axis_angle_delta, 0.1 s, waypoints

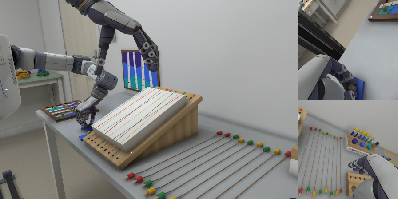R 490 -388 331, 0 0 -100, 100 0 0, 96, tips 15 -12 123, 21 106 124, 4 106 125, -13 107 122, -28 104 102. L 367 125 26, 0 0 -100, 100 -9 0, 5, tips 14 -35 125, 24 -57 126, 7 -54 125, -10 -40 65, -21 -39 59. Base. Camera 423 -898 397, 21 94 -27, 97 -24 -5

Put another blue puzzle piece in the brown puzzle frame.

right position: 0.0 0.0 0.0
left position: 0.0 0.0 3.2; gripper: 0.0; thumb: 0.0 -0.3 -0.1; index: -0.1 0.3 -0.1; middle: 0.0 0.1 0.0; ring: 0.0 0.0 -0.1; little: 0.0 0.0 -0.1
base: 0.0 0.0 0.0
